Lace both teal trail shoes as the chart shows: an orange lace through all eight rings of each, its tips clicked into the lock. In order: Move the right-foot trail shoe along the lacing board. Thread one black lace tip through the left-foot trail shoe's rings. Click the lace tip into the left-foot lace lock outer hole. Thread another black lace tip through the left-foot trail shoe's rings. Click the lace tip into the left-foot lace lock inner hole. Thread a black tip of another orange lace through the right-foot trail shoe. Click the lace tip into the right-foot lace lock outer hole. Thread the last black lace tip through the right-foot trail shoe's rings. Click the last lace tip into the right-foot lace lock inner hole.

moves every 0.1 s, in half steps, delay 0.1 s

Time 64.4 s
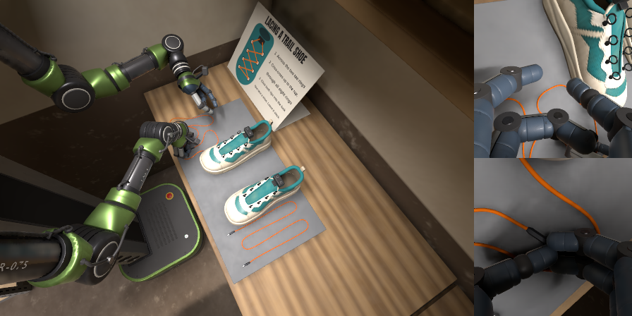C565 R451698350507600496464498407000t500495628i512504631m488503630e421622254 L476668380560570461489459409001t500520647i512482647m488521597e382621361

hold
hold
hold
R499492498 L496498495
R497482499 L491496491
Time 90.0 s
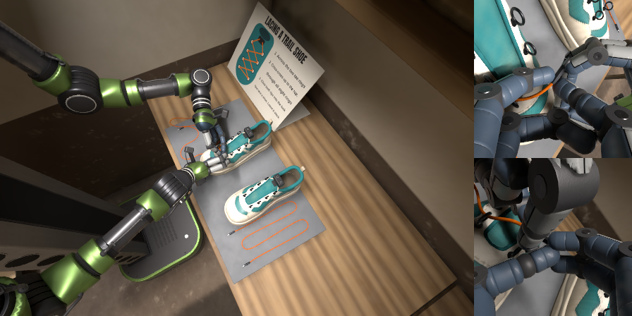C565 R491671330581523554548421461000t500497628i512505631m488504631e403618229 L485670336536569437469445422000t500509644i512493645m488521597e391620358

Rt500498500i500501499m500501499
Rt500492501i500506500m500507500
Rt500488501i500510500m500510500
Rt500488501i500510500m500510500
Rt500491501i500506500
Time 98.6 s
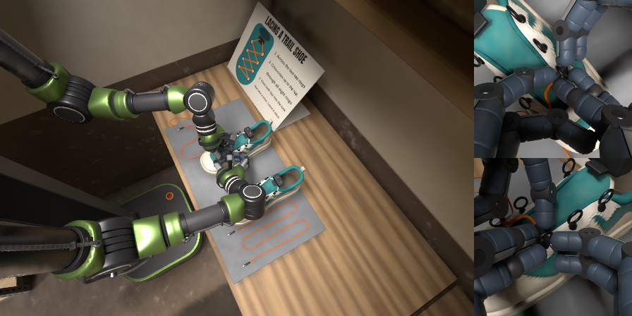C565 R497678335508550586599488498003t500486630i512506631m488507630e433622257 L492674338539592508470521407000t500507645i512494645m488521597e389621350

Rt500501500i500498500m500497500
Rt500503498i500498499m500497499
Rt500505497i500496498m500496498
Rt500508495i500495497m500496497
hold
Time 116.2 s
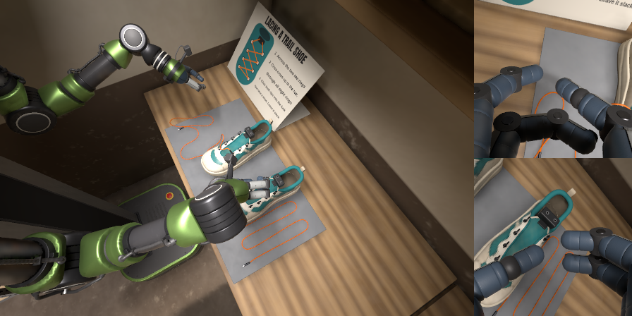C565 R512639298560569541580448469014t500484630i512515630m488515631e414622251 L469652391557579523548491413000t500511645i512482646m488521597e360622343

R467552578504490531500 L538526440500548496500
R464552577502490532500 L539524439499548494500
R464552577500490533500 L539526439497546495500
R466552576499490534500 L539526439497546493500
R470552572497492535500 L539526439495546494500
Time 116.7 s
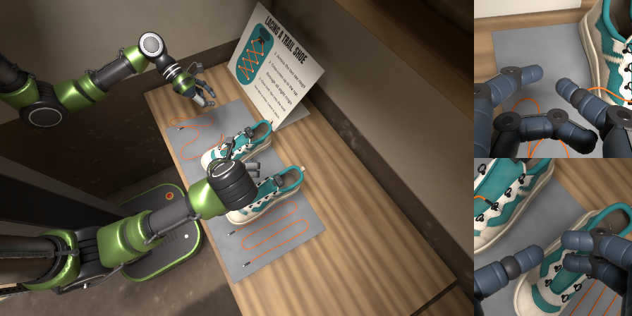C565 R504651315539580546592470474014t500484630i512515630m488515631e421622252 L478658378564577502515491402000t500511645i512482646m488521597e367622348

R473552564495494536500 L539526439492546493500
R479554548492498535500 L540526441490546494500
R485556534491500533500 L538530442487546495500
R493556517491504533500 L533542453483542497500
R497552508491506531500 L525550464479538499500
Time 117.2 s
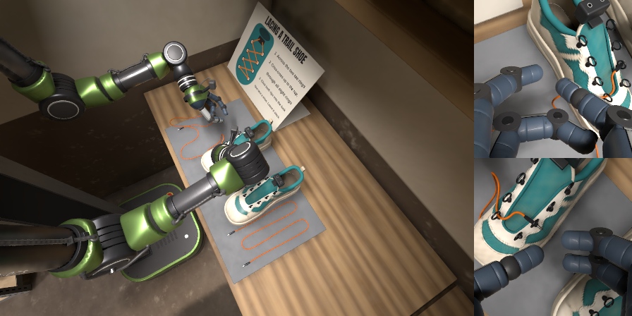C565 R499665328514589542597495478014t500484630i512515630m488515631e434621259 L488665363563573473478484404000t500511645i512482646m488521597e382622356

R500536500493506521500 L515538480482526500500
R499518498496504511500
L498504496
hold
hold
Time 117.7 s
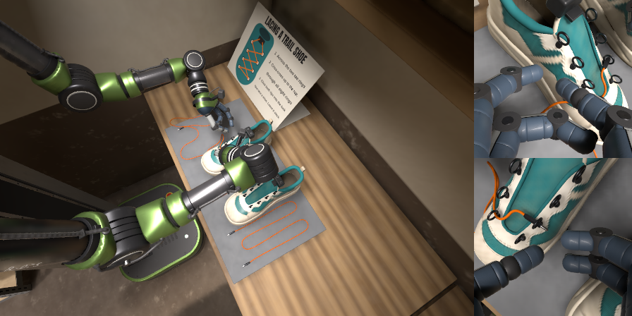C565 R499671329504592539597506475014t500484630i512515630m488515631e437621261 L491671360558569458464476410000t500511645i512482646m488521597e388620360

hold
hold
R501500502
R502500499
R500500500
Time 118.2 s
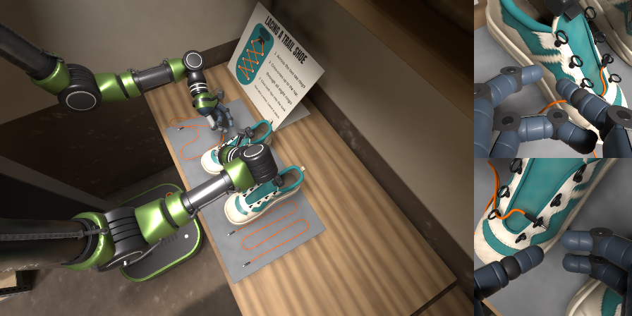C565 R499671329504592539597506475014t500484630i512515630m488515631e437621261 L491671359558570458464476410000t500511645i512482646m488521597e389620360

L497498499
hold
hold
R497508504508496503500
R496516506518492505500
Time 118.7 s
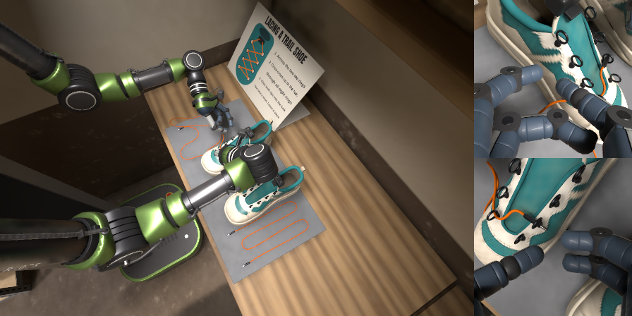C565 R499671329504592540597506475014t500484630i512515630m488515631e438621261 L490671360558570458464476410000t500511645i512482646m488521597e389620360

R495522507525490506500
R495522509527490505500
R494522510525490506500
R495520509523492507500
R495516509516494506500
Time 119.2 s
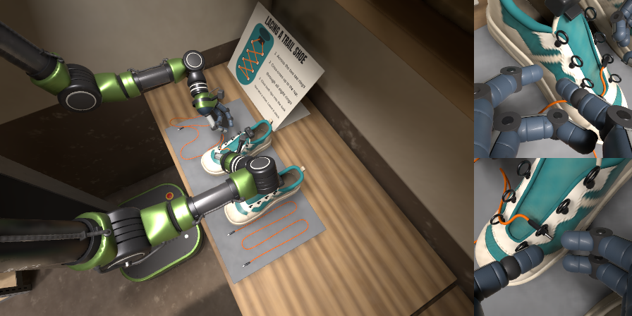C565 R498676332496583555598515484014t500484630i512515630m488515631e439620261 L490671359558570458464476410000t500511645i512482646m488521597e389620360

R495512509
R495510509
R495508509
R496506506
hold
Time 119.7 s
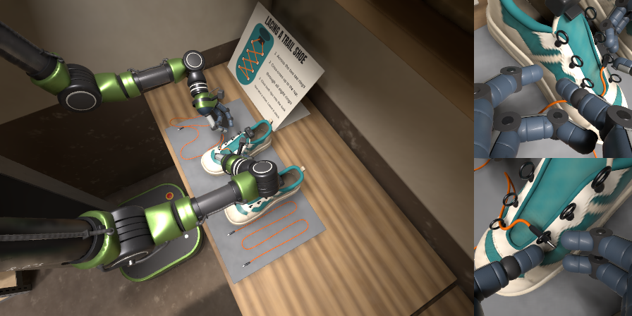C565 R497678334495581558598517486014t500484630i512515630m488515631e441620262 L490671360558570458464476410000t500511645i512482646m488521597e389620360

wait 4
R497498499
hold
hold
R497498499t500505500i500495500m500495500
hold
Rt500505500i500495500m500495500
Rt500505500i500495500m500495500
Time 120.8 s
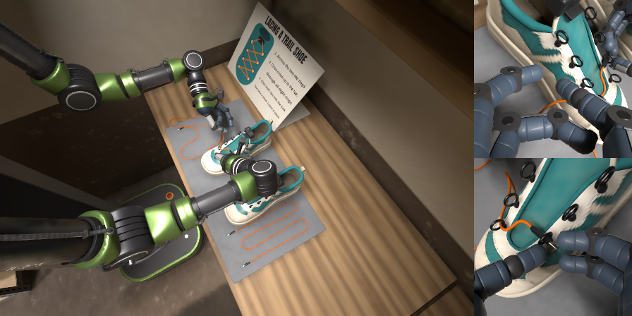C565 R497678334495581558598517486007t500487630i512511631m488511631e441620262 L490671359558570458464476410000t500511645i512482646m488521597e389620360

Rt500505500i500495500m500495500
Rt500503500i500495500m500495500
Rt500502499i500500499m500500499
Rt500504496i500498498m500499498
Rt500507494i500496497m500497497
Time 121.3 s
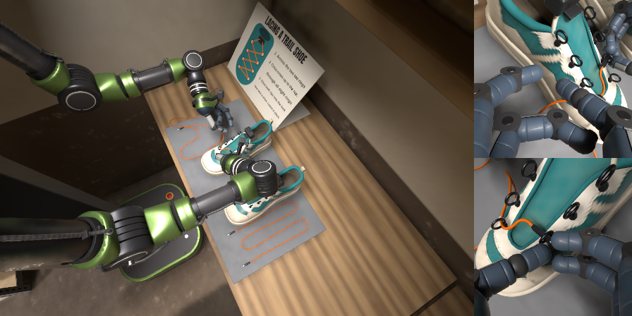C565 R497678333494581558598517486000t500490630i512507630m488506630e440620262 L490671359558570458464476410000t500511645i512482646m488521597e389620360

Rt500509494i500494497m500495497
Rt500505498i500496498m500496499
Rt500501501i500498500m500500501
Rt500499502i500499500
hold
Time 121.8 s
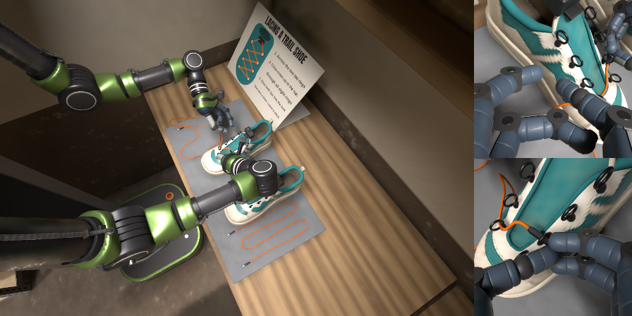C565 R497678334495581558598517486000t500495627i512506630m488505629e441620262 L491671359558570458464476410000t500511645i512482646m488521597e389620360

Ri500498499m500499500
Rt500501500
Ri500497499
Rt500502499m500498499
R498500496
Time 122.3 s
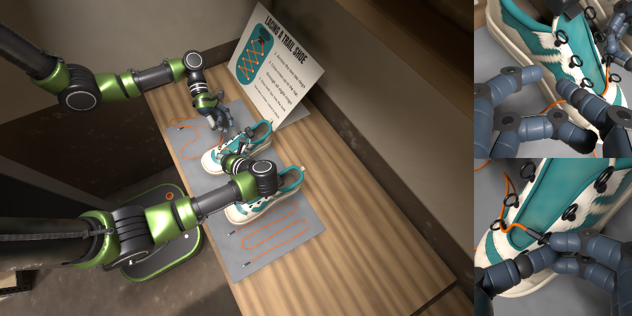C565 R497678334495581558598517486000t500495628i512506630m488505630e441620262 L491671359558570458464476410000t500511645i512482646m488521597e389620360

R504502494t500503499i500496499m500497499
R508504489t500502499i500497499m500498499
R512504488t500501500
R513504485
R513504485
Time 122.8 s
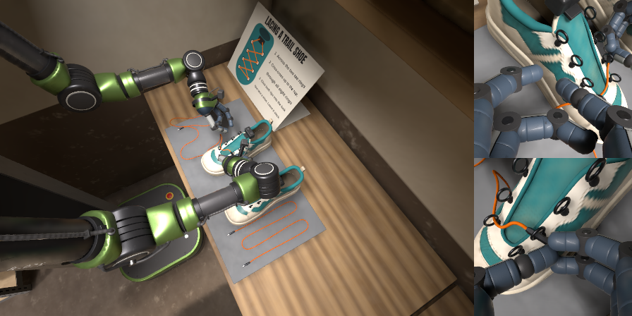C565 R498679332494581558598517486000t500496628i512505630m488504630e441620262 L490671360558570458464476410000t500511645i512482646m488521597e389620360

R511502486498502496500
R512500488495500494500t500502499
R508498489492500493500
R505498493
hold
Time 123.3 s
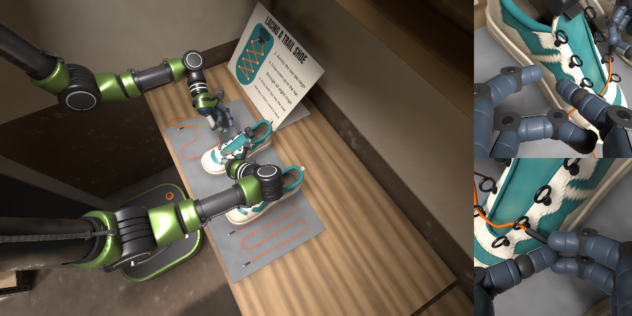C565 R501680329497583556598513485000t500496628i512505630m488504630e442620262 L490671359558570458464476410000t500511645i512482646m488521597e389620360

R499500498499500498500
hold
hold
R502492490501502493500 L495492503
R504486480501502488500 L491486504
R507480472503502483500 L487480504
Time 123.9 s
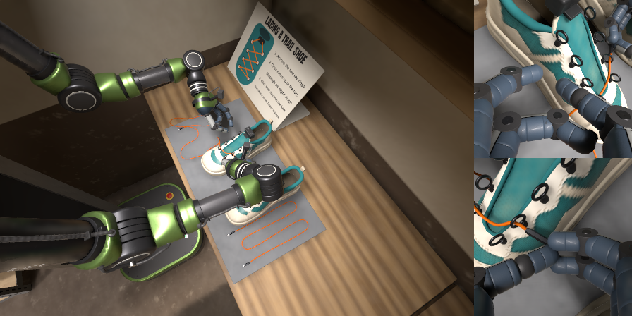C565 R502679328501583555598510485000t500496628i512505630m488504630e441620261 L490670360558570458464476410000t500511645i512482646m488521597e388620360

R506476471502502481500 L484476503
R508468470502502477500 L479466501506494499500
R507458468502502472500 L473456500513486498500
R509448469502500468500 L462446500519476498500
R509442464501500466500 L457444507519468498500
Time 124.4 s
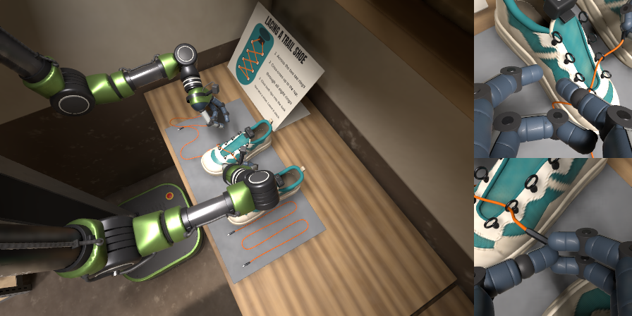C565 R504672322516581557598492484000t500496628i512505630m488504630e432622256 L486663361561572466470481406000t500511645i512482646m488521597e380622356

R512438461501500464500 L456452523515462499500
R518436454499502465500 L461464539511458504500
R524436444496506464500 L465474552507458505500
R530436437496508464500 L466478559505456506500
R531436432493508463500 L467480560503456507500
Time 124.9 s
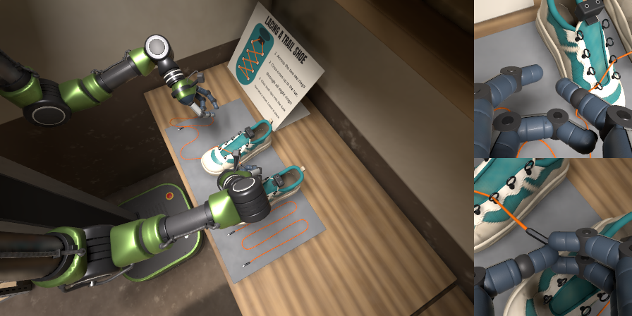C565 R509660313535575556594470482000t500496628i512505630m488504630e425622253 L478655368565575489496489401000t500511645i512482646m488521597e368622349

R531434430492508464500i500497499 L464480559503456505500
R530436428490508465500i500498499m500498499 L463480558501456506500
R531436430491510467500t500502499i500497499m500497499 L464478559500454504500
R531436430489510468500t500503499 L466478559500454504500
R531436430487510468500t500503498 L467480560499454503500
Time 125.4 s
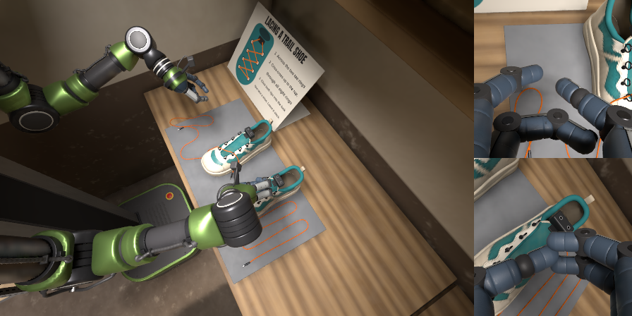C565 R516646298556566549582446480000t500496628i512503630m488504630e418622252 L471651381562578511529490405000t500511645i512482646m488521597e361622344

R531434430485510469500 L466480559499456503500
R529436431485510469500m500497499 L464480559498456501500
R529434431483510470500t500501500i500499500m500499500 L464480559496456500500
R529436431482510471500t500500501 L464480559496454500500
R531434430483510473500t500500501i500499500 L465480561495454498500
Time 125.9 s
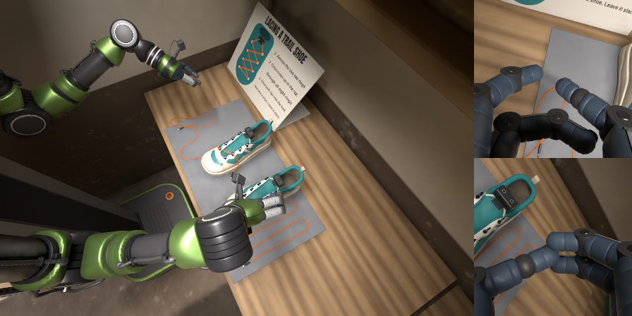C565 R523632282573556538566427481000t500496628i512504630m488504630e415622252 L464647395554579528558488420000t500511645i512482646m488521597e357621340

R530436432481510474500i500500499 L465480561496454497500
R529436431482510476500m500499500 L465480561496456495500
R526440434480508476500 L465478561495456494500
R523446442483508479500i500499500 L465478561495456494500
R519456453485506483500m500499499 L464478564496456491500
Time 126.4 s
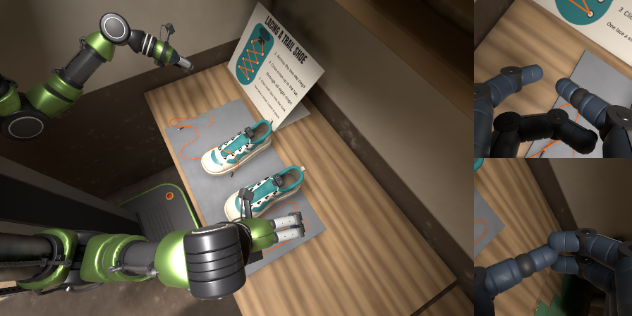C565 R531617267586545525549413490000t500495629i512504630m488504631e419622252 L456643410544580542583483446000t500511645i512482646m488521597e357621337

R515466466489504487500 L464478564496456491500
R510476475491504491500 L466480559496458491500
R504484485 L475486541497470493500
R501492493496502497500
hold
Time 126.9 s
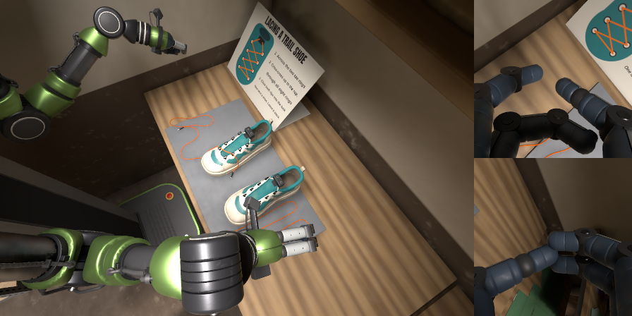C565 R533613261589541520543410494000t500495629i512504631m488504631e420622252 L450639421536579550592476470000t500511645i512482646m488521597e357621336

hold
hold
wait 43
R484516523508500507500t500499500i500500499m500500499 L508504474502514504500
R472532549516500515500t500495500i500504500m500504500 L516510450503530507500
R461548567521500521500t500491500i500509500m500509500 L524514431504542509500
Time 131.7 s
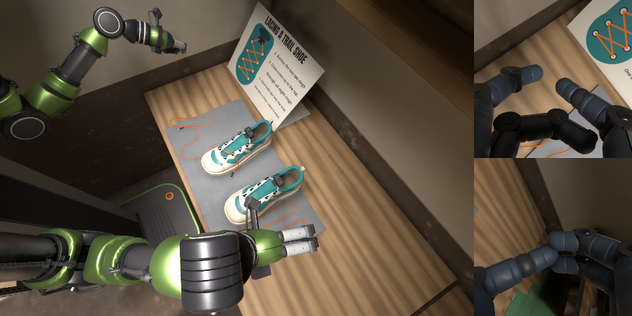C565 R533614263588542521545411492000t500495629i512504631m488504631e419622252 L451640419537579549592478467000t500511645i512482646m488521597e357620336

R460550573520500524500t500490500i500510500m500510500 L527516427504544509500
R460552573521500525500i500508500m500508500 L526516425506546508500
R460550573519498526500t500496500 L527516427505546506500
R460550573517498527500 L527514427504546505500
R460550573516498528500 L527514427502546504500
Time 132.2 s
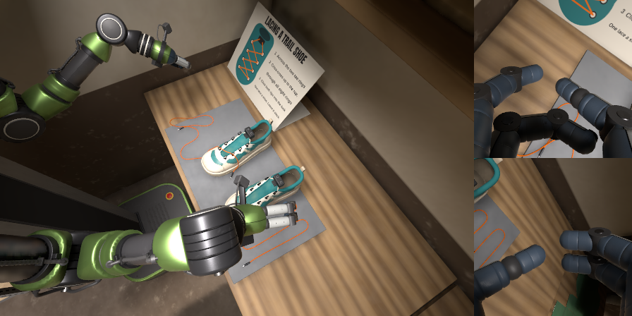C565 R525624277581552527558421480013t500484629i512515631m488515631e415622252 L456643405546580540579485440000t500511645i512482646m488521597e355620336

R460550575514498529500 L525514428504546503500
R461550572514498529500 L526516430504546503500
R461550572512498530500 L526516430503546501500
R461550572510498531500 L526516430502546499500
R462550574508498531500 L524514431501546497500
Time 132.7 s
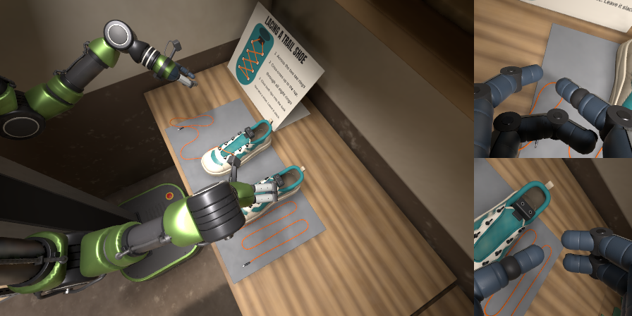C565 R516636295567566534575439473015t500484629i512515631m488515631e416622251 L463647388555580524552489415000t500511645i512482646m488521597e355621339

R462550574507498532500 L525514432501546497500
R462550574505498533500 L525514432501546497500
R462550574503498534500 L525514432500546496500
R461550572501498535500 L525514432500546496500
R463548571499498534500 L526514434497546495500
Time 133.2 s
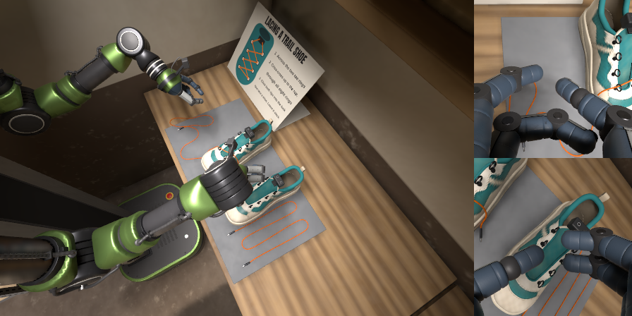C565 R508648311549579537587460472015t500484629i512515631m488515631e421622253 L469650373562578505521489403000t500511645i512482646m488521597e358621343

R465546570497498535500 L525514432497546495500
R466546567496498533500 L525514432495546494500
R470546559493500532500 L525514432495546494500
R476548547491502533500 L526514434494544492500
R484548532489506532500 L527516436492544493500
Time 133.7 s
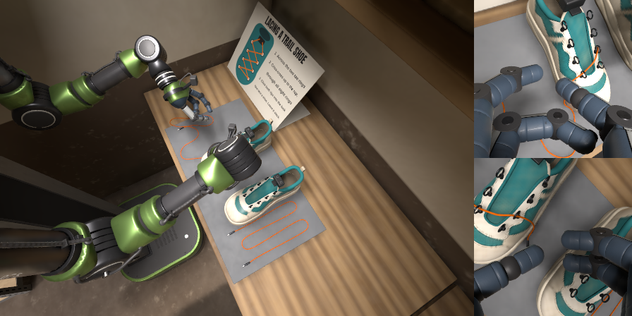C565 R501658324530589535594479473015t500484629i512515631m488515631e428622257 L474653359563576484490487401000t500511645i512482646m488521597e364622347

R490548520489508532500 L526522439488544494500
R494548512488510530500 L522534449485544496500
R498544505489510528500 L517542461482538500500
R498530501492508520500 L508534476485526501500
R499514498
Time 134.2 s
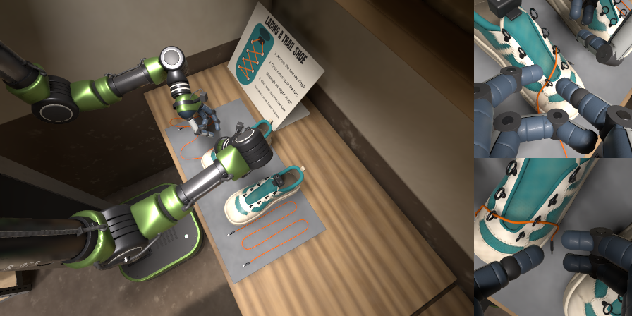C565 R499668329510596525595499469015t500484629i512515631m488515631e437620263 L480659347557571458459480411000t500511645i512482646m488521597e375622352

hold
hold
L497498499
R497500499502498499500
R500506500511492499500
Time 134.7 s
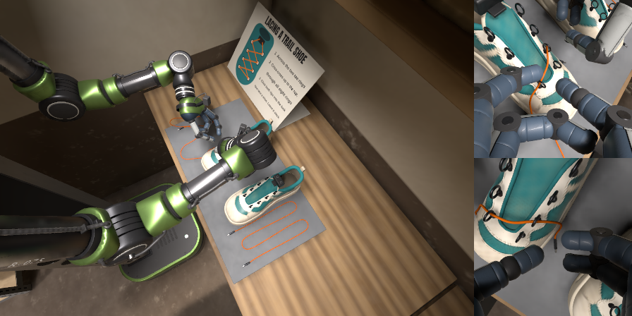C565 R498670329506597523594502467015t500484629i512515631m488515631e439620264 L480661345554569452455476414000t500511645i512482646m488521597e378622354

R500512500522486500500
R500518500531482500500
R500518500536482501500
R500518500538482501500
R500518500538482501500
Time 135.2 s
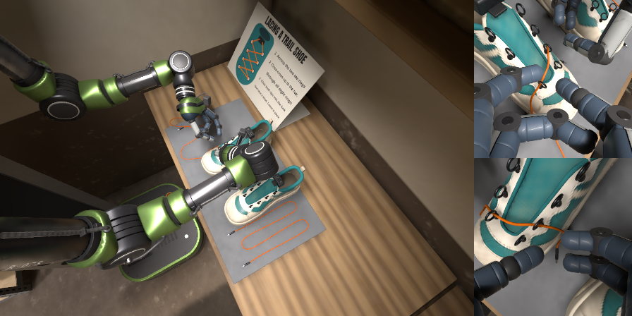C565 R499673329503592538597507476015t500484629i512515631m488515631e438620262 L480661345554569452455476414000t500511645i512482646m488521597e378622354

R500520500538484501500
R501520502538486501500
R501520502539490503500
R500518500538492504500
R497512499528494502500
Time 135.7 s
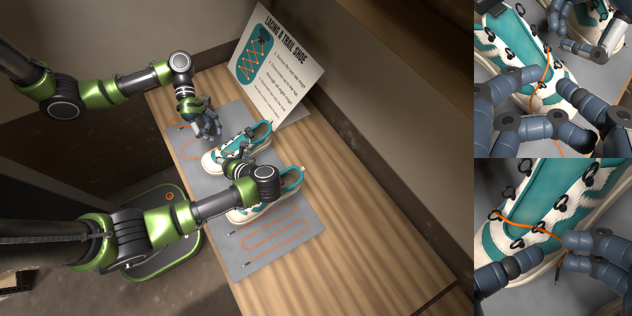C565 R499677330496577563599513491015t500484629i512515631m488515631e440620260 L480661345554569452455476414000t500511645i512482646m488521597e378622354

hold
hold
hold
hold
R498504505498500501500
R499510512499500503500
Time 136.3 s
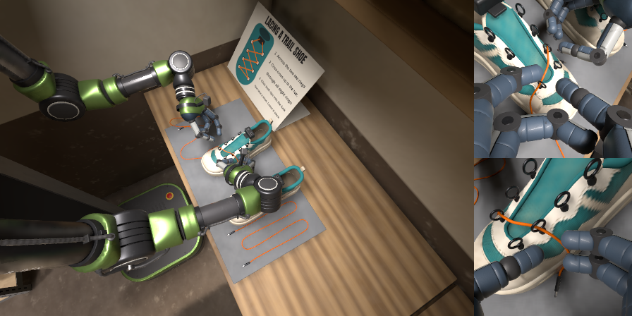C565 R499678331493569572599515495015t500484629i512515631m488515631e442620260 L480661345554569452455476414000t500511645i512482646m488521597e378622354

R500512513
R499510512
R496508511
R495506509
R496504506
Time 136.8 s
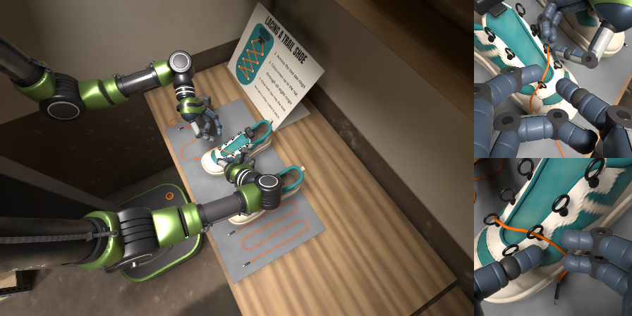C565 R499681333492569572598517495015t500484629i512515631m488515631e444619261 L480661345554569452455476414000t500511645i512482646m488521597e378622354

hold
Rt500499501
Rt500499502
hold
hold
R497504504t500498502
R498504505
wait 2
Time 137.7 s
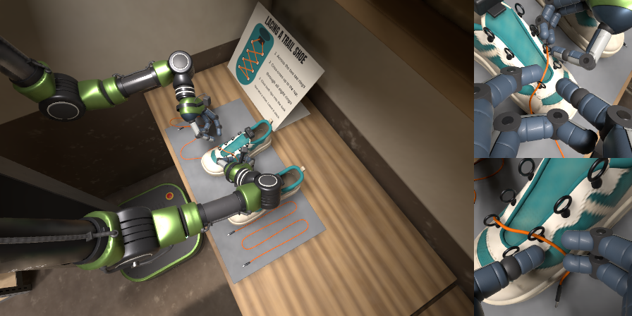C565 R499681333492569572598517495014t500484629i512515631m488515631e444619262 L480661345554569453455477414000t500511645i512482646m488521597e378622354

Rt500502502i500496500m500496500
Rt500504501i500495500m500495500
Ri500495500m500495500
Rt500504501i500495500m500495500
Rt500504501i500495500m500495500
Rt500503501i500495500m500495500
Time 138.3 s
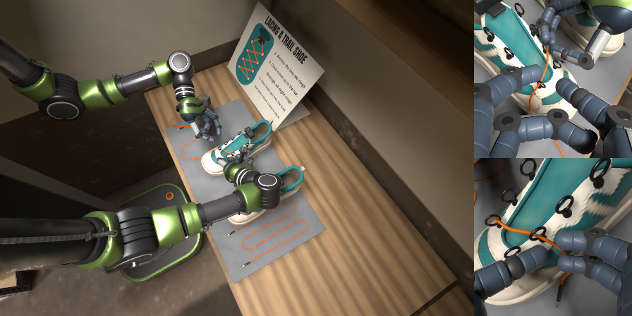C565 R498681333492569572598517495005t500489628i512510631m488510631e444619262 L480661345554569453455477414000t500511645i512482646m488521597e378622354

Rt500503502i500495500m500495500
Rt500503502
R497504504t500499502i500499500m500499500
Rt500501499i500497498m500497498
Rt500504497i500495497m500495497
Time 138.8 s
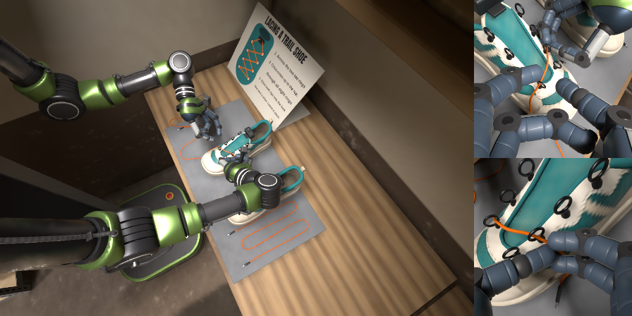C565 R498681333492569572598517495000t500494628i512505631m488505631e444619262 L480661345554569453455476414000t500511645i512482646m488521597e378622354

Rt500506496i500493496m500493496
hold
Rt500505498i500495498
hold
hold
hold
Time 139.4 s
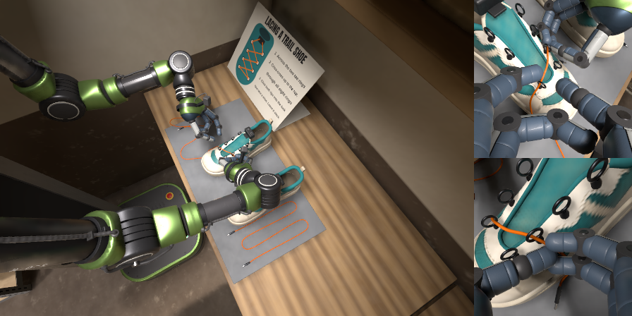C565 R499681334492569572599516495000t500495627i512503629m488501629e444619262 L480661345554569453455476414000t500511645i512482646m488521597e378622354

R496496497498498501500t500506497i500494497
R498492492
R500486487495498498500m500495497
R502484481493502495500t500506496
R503482479485504487500
R502484477477506480500
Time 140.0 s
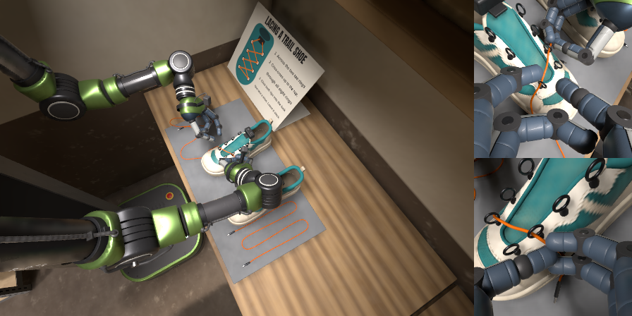C565 R499679332493572569599515495000t500495627i512503630m488501629e442620261 L480661345554569452455476414000t500511645i512482646m488521597e378622354

R507482477470508475500
R507482477467512474500
R509478478467514474500
R507476479467516474500
R505470482469516473500
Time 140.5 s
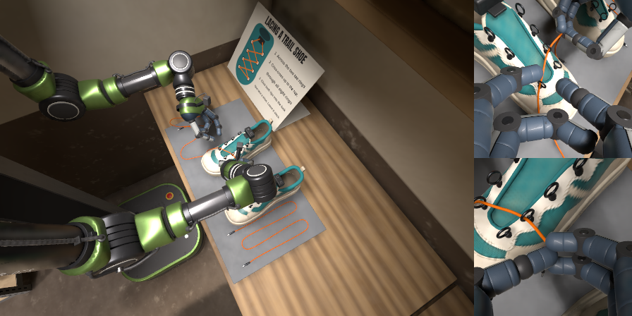C565 R501676326512585552599495486000t500495627i512503630m488501629e433621258 L480661345554569452455476414000t500511645i512482646m488521597e378622354

R504466485470518470500
R502464486471518472500
R502464486473520471500
R502462486474520473500
R502464486478522473500
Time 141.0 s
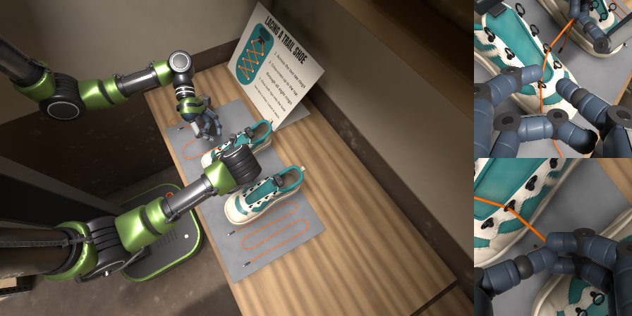C565 R503670323533589532594473478000t500495627i512503630m488501629e427622256 L480661345554569452455476414000t500511645i512482646m488521597e378622354

R502474490484516481500
R499486494
hold
R497498499499500498500
hold
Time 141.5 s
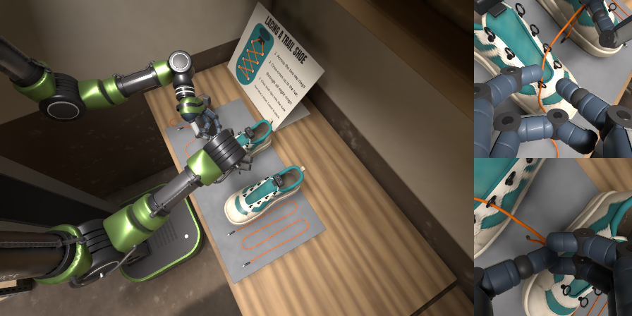C565 R504665321547587518587459472000t500495627i512503630m488501629e424622255 L480661345554569452455476414000t500511645i512482646m488521597e378622354

hold
hold
hold
hold
hold
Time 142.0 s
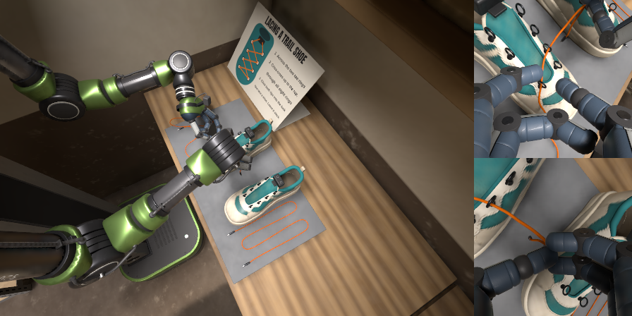C565 R504665321547586518587458473000t500495627i512503630m488501629e424622255 L480661345554569452455476414000t500511645i512482646m488521597e378622354

hold
hold
hold
hold
hold
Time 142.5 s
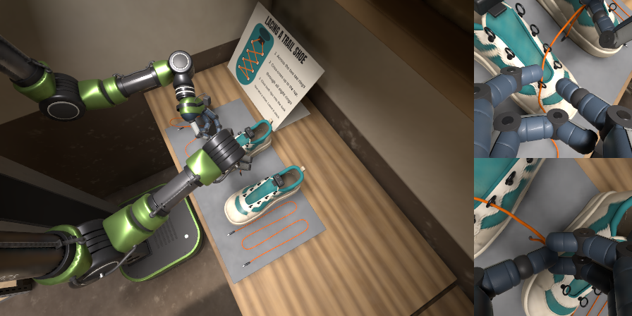C565 R504665321547586518587459473000t500495627i512503630m488501629e424622255 L480661345554569452455476414000t500511645i512482646m488521597e378622354

hold
hold
hold
hold
R503490488503500496500 L497488521507486501500
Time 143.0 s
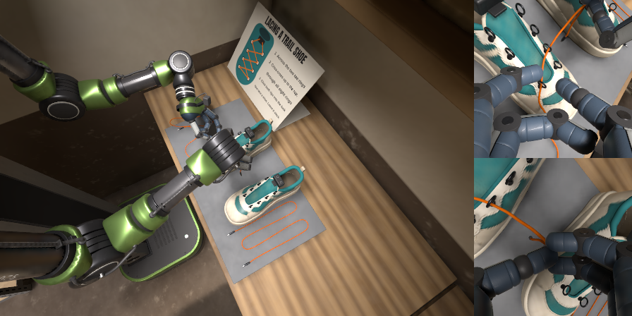C565 R504665321547586518587459473000t500495627i512503630m488501629e424622255 L480661345554569452455476414000t500511645i512482646m488521597e378622354

R508480476505498491500 L498478543512474501500
R513472467507498488500 L496468562514462502500
R514470464506496486500 L495466564514458502500
R515472466506496486500 L495466567513456505500
R515472466506498486500 L495468567511456504500
